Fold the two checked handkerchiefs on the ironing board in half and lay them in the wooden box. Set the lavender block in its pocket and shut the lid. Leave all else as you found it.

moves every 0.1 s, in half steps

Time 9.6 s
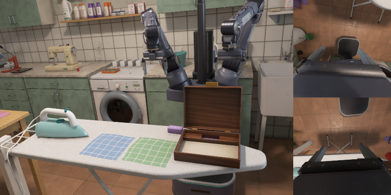C520 R505587576500600500595500470110e503511652 L596588541500600500405500530110e647511598

R501498502 L501498502
R501492502 L501492502
R501480502e500482500 L501480502e500482500
R501462502e500464500 L501462502e500464500
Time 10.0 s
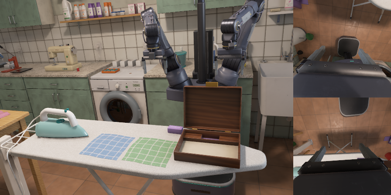C520 R505584576500600500595500470110e503510652 L596586541500600500405500530110e647510598

R501452502e500452500 L501452502e500452500
R501458502e499456498 L501458502e499456498
R501468502e499462498 L501468502e499462498
L501486502
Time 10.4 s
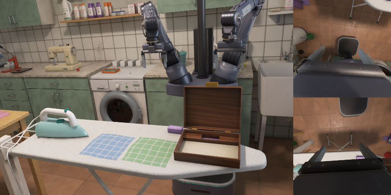C520 R505577576500600500595500470110e503501652 L596578541500600500405500530110e647501598

hold
hold
R501496502
hold
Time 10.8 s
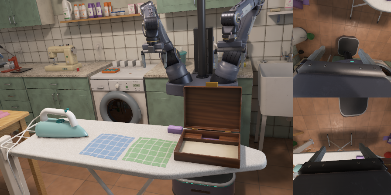C520 R505577576500600500595500470110e503500652 L596578541500600500405500530110e647500598

B501500500
B507498499
B517496498
B529493498
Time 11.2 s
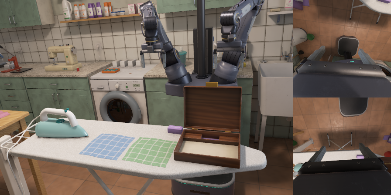C520 R503576573500600500595500469110e501500650 L594578538500600500405500531110e645500595

B541491497
B551488496
B558486495
B562485494
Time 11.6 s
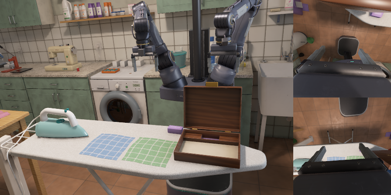C520 R490577554500600500595500468110e491500633 L581578519500600500405500532110e634500578

B567484494
B568484494
B565485495
B561485494
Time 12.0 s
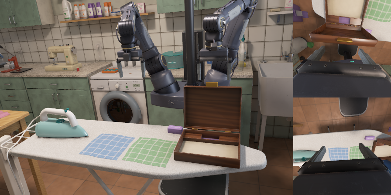C520 R474577532500600500594500467110e476500611 L564578494500600500406500533110e618500553

B556486495
B549488496
B539491497
B528494497
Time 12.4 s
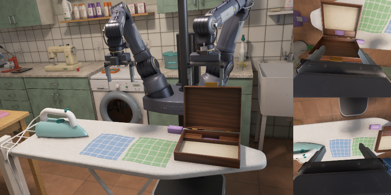C520 R463577518500600500594500466110e465500595 L553578479500600500406500534110e606500535

B516497498
hold
hold
hold
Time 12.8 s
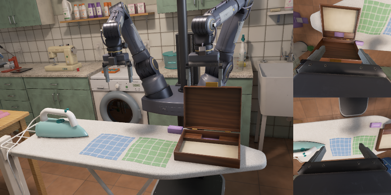C520 R461576515500600500594500465110e463500592 L551578477500600500406500535110e604500531

hold
hold
hold
L502498503
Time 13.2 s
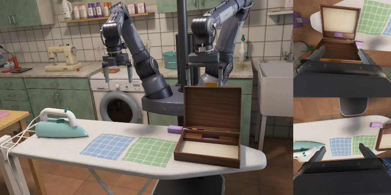C520 R461577515500600500594500465110e463500591 L551578476500600500406500535110e604500531

hold
hold
hold
R508524481500478500460 L480524493500524500460
R515550459500456500460 L456550484500548500460
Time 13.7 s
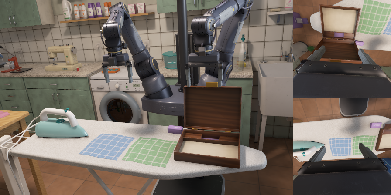C520 R462578514500600500595500470110e462501590 L550579476500600500408500539110e603500530

R519572438500440500460 L439572476500562500460
R518576433500436500500 L433574475500564500500
R520576437498434501500 L435574476498568501460
R521572441497436499460 L438570479498568501460
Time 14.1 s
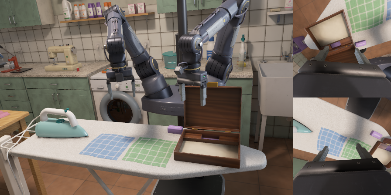C520 R465593500500600501599500514085e458505572 L537595470501600500435500576079e592505516

R518566445497436499460 L444564480498568501460
R518564448500434500466 L447560481500568500466
R518564445498432501500 L445562479500568500500
R520566444498432501500 L443564478499570503500
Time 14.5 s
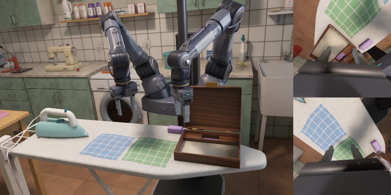C520 R469606490500600501586500552056e455512557 L527606466501600500472500596070e583513504

R519568442498432501500 L441566479499570503500
R517568443500436500500 L441564479498568501500
R517560450499442498500 L448558482498560501500
R513548460499454498500 L459548485498550501500
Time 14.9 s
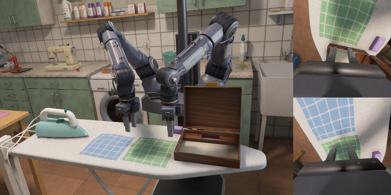C520 R473621477500600501548499588036e453524542 L513621461500600500525500597036e574524493

R508526479498474501500 L477526493498528501500
R505510492 L492510498500512500500
R503498501498498501500
hold
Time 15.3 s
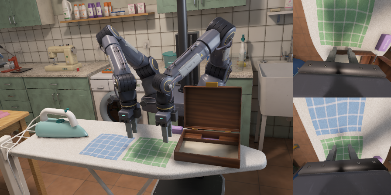C520 R474625474500600500538500593036e453527538 L510625459500600500538500592036e571528491

R501498502
hold
hold
L501498502
hold
R502498503 L502496503
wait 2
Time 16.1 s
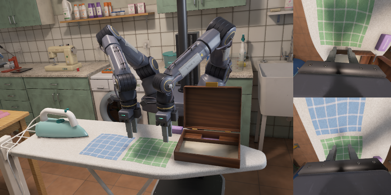C520 R474625474500600500537500593036e453527539 L510625459500600500538500593036e571528491

R501498502
hold
R501502502 L501504502
R497528502 L500528500
R493554500 L501556497
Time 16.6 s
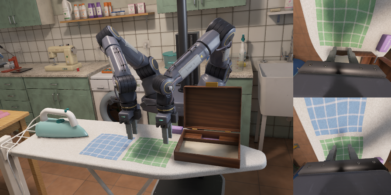C520 R474628474500600500537500593036e452527538 L510628459500600500538500593036e571528491

R491566501 L500568496498498501500
R493558500 L500560496
R497544502500500500500 L500544500
R498532501500500500491 L501532502500500500491
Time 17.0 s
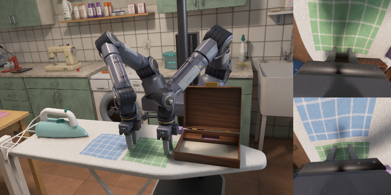C520 R472640474500600500538500593036e451533533 L510640458500600500537501593036e567534487

R501518502 L501516502
R501508502500500500482 L501506502500500500482
R501504502
R501504502500500500490 L500504500500500500490
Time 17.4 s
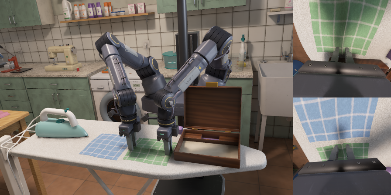C520 R472641474500600500538500593024e451534532 L510641459500600500537500593018e567535487

R501504502500500500490 L500504500500500500491
R502506503500500500491 L500506500498500501491
R502504503500500500491e492510498 L501504502498500501490
R502504503500500500490e493508500 L501504502500500500490
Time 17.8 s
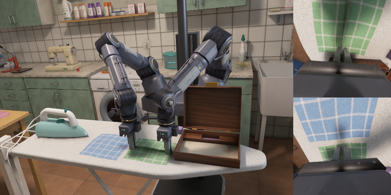C520 R472641474500600500538500593010e451535533 L510641459500600500537500593009e567535487

R501504502502500499495 L502504499500500500495
R501506502500500500495 L502506499500500500495
R501506502500500500495 L501506502500500500495
L501506502500500500494
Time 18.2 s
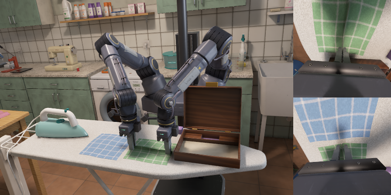C520 R472641474500600500538500593010e451535533 L510641458500600500537500593003e567536487

R501506502502500499494
R500506504500500500495
hold
hold
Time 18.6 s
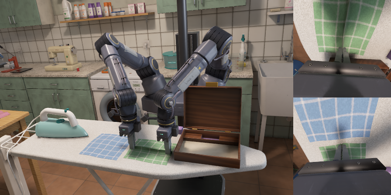C520 R472641474500600500537500593003e451535533 L510641458500600500537500593002e567536487

hold
R501506502
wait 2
R501474502 L504476502
R501444502 L504444502
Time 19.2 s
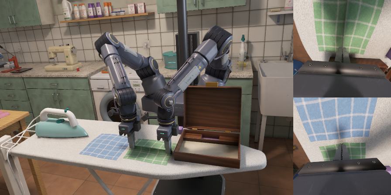C520 R472638473500600500538500593002e451534533 L510638458500600500537500593002e567535487

R504416502 L502416503
R506410506 L505410504
R515412502 L515412502
R529414499 L529414499
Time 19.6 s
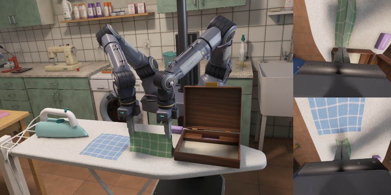C520 R474620474500600500537500593002e452526540 L512620459500600500537500593002e572526492

R552424497502498499500 L553422499
R572432496 L573432501500498500500
R588448496500498500500 L591448499
R597462495 L600464501500498500500
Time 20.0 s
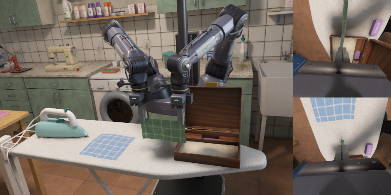C520 R487608473500600500536500593002e459521541 L525608458500600499536501593002e585517499

R602480495500498500500 L604480498
R605490496 L606490497
R606500497500498500500 L607500496500498500500
R605502496 L606502497
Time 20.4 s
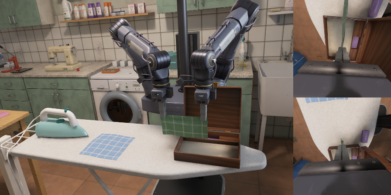C520 R508605472500600500535500593002e469520535 L546606458499600499535501594002e599512506

R606506497500498500500 L607504499502498499500
R603504497e555520463 L605504500501498497500
R587504497 L589504500
R568502497499498498500 L570502500
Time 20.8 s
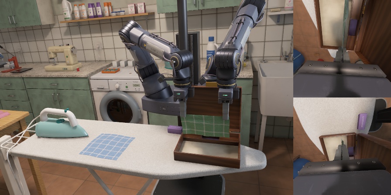C520 R530607471499600501535500594002e481524528 L569607458500600500534500594002e608509513

R538500501 L538500501
hold
hold
hold
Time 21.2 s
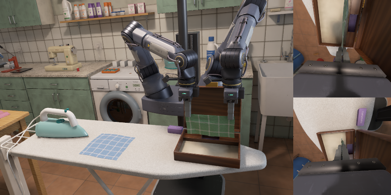C520 R533607471500600500534500594002e483524527 L572607458500600500534500594002e610509514

hold
hold
hold
hold
R497500502 L498500504
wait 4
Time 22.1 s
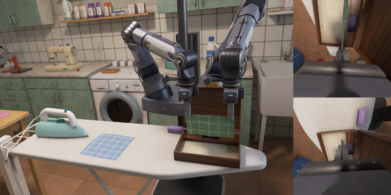C520 R533607471500600500534500594002e483525527 L572607458500600500534500594002e610509514

R498528501 L497528499
R498556497 L497556495e499524463
R494570485 L495568484
R488560472 L490560471
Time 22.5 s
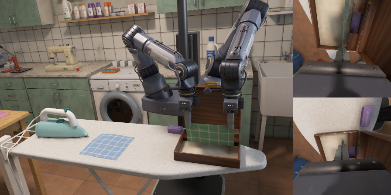C520 R533618469500600501534499594002e484529524 L571618455500600500534500594002e609513508

R483550464 L485548463
R481542460 L483542459498500501500
R483542459 L482540457
R484542461 L483542459
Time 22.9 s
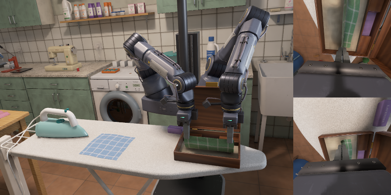C520 R530626461500600501534499594002e485537518 L569626447500600500534500594002e606520498

R483542464 L483540464
R483544464 L484542465
R485542467 L485542467
R487540470498502501514 L488538468500500500514
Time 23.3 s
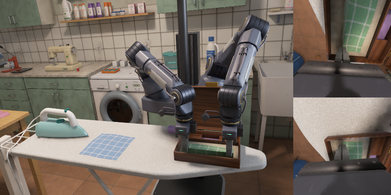C520 R527636452500600501534499594002e487546513 L565637438500600500534500594002e602528490

R491522482 L493522481
R497506495500500500500 L497504495
hold
R499496503
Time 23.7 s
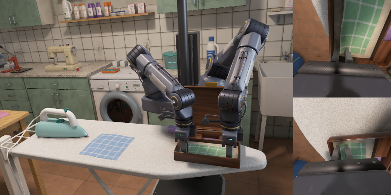C520 R526638451500600501534499594016e488549512 L565638437500600500534500594016e601532488

hold
hold
hold
R497468502 L497466502
R490438503 L490436503
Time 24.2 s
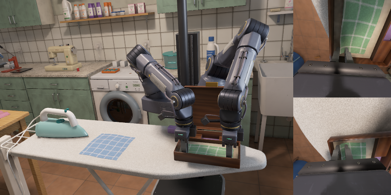C520 R526637450500600501534499594016e488548512 L565637437500600500534500594016e601531488

R470420513 L468420512
R448430526500500500520 L445430526500500500520
R421452536 L418452538
R405476543 L403476544
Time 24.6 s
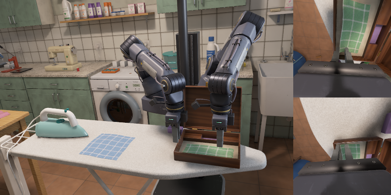C520 R516623454500600500534500594016e479538518 L555623440499600500534500594016e598524493

R393494548500502500500e418470542 L392494549500502500500
R393500548 L392502546
R394502549 L391504547
R394502549500502500500 L391504547500502500500
